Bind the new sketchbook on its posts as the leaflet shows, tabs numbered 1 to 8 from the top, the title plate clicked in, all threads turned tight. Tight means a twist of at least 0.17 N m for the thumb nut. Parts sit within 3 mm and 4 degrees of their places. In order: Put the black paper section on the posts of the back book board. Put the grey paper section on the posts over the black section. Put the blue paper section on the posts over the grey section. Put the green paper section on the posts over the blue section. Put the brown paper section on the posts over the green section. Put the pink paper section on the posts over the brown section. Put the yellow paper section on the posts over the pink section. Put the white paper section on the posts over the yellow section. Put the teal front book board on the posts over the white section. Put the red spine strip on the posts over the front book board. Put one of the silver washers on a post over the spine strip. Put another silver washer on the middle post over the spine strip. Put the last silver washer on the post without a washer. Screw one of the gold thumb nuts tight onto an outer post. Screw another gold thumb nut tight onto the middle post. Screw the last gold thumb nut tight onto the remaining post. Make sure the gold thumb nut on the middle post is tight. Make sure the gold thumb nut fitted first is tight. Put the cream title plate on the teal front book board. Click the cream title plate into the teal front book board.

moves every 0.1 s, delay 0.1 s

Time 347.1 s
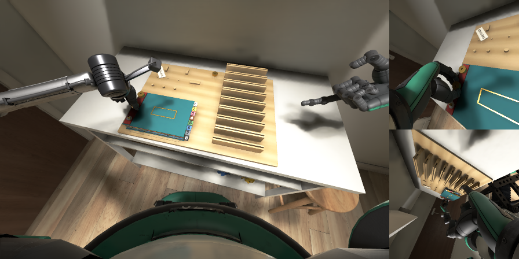C561 R575550317410473533469595493056t517521606i526643597m506540564r490538559l479538554e614566222 L443593331500600501553500415017t515470624i524438625m506439625r490460563l479461557e381543269 E501552

L500500499499532500500i499506498r500500497l500500498
L500500499499543500500r500500497l500500498
L500500499500549499500r500500497l500500498
L500500498500551499500
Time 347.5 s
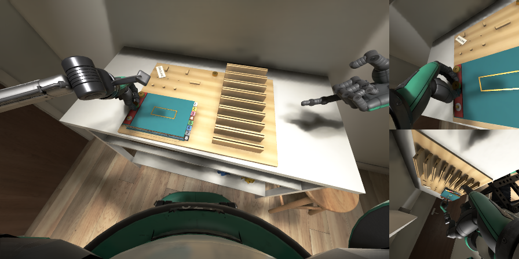C561 R575550317410473533469595493056t517521606i526643597m506540564r490538559l479538554e615566222 L443593332500600500499500400016t516470624i524438625m506439625r491460560l479461554e374537256 E501552

L500501498500549499500t500490497r500499497l500499498
L500501498500546499500
L500500498500543499500
L500500498499543499500r499499499l500499499
